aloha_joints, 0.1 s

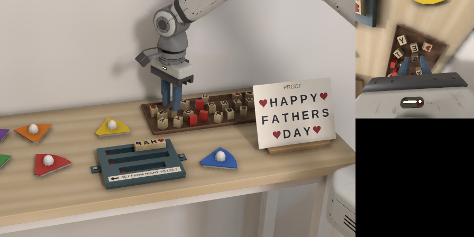R joints -26 53 76 0 50 -78, 650 284 45, 1 0 -100, 97 23 1, 28. Torso joints 497. Base. Camera -492 886 743, 76 -41 -50, -47 -88 1
[-0.449, 0.933, 1.328, -0.004, 0.873, -1.354, 0.25, 0.497, 0.000, 0.000, 0.000]

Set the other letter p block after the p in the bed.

[-0.449, 0.956, 1.326, -0.005, 0.854, -1.356, 0.25, 0.497, 0.000, 0.000, 0.000]
